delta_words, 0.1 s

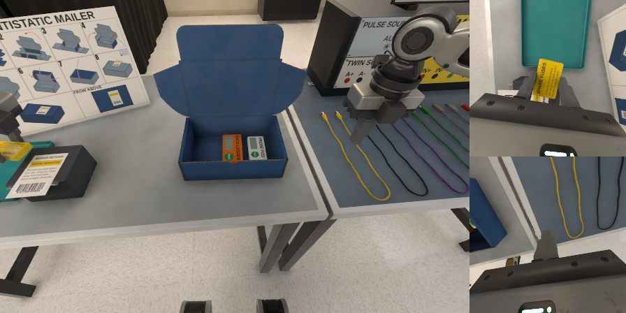R 275 318 324, 0 100 0, 100 0 2, 0. L -502 327 300, -35 94 3, 8 0 100, 44. Base. Head -1 50. Camera 439, 0 76 65, 100 0 0

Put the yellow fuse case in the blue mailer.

R right 0 L right 63 up 9 away 11 tipaway 0 close 10 B500500500 E500500
